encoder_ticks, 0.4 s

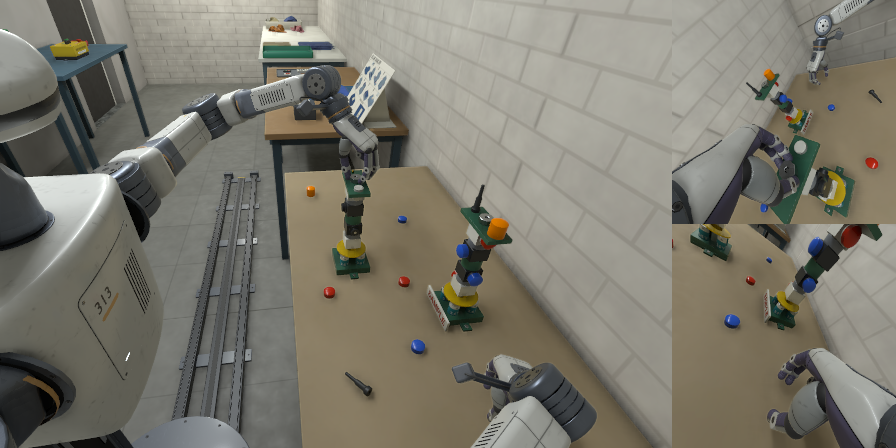R joints 74 23 -75 55 94 -57 -36, 705 -99 47, 0 0 -100, 50 86 0, 44, tips 15 17 124, 24 76 125, 6 76 126, -10 40 66, -22 39 60. L joints 103 73 -82 99 104 -73 -11, 532 349 279, 0 0 -100, -79 62 0, 19, tips 18 -29 125, 23 -64 125, 6 -61 125, -10 -42 56, -22 -42 51. Torso joints 576. Base. Camera 354 -366 669, 15 80 -59, 99 -16 3
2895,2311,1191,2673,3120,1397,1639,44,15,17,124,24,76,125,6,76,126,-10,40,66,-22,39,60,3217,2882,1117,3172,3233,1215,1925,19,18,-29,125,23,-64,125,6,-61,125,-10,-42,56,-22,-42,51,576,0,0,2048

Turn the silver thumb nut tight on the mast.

2895,2309,1191,2669,3121,1396,1637,44,15,17,124,24,76,125,6,76,126,-10,40,66,-21,39,60,3212,2882,1116,3171,3236,1220,1915,4,10,-53,116,22,-51,122,5,-53,121,-10,-43,56,-21,-41,52,576,0,0,2048
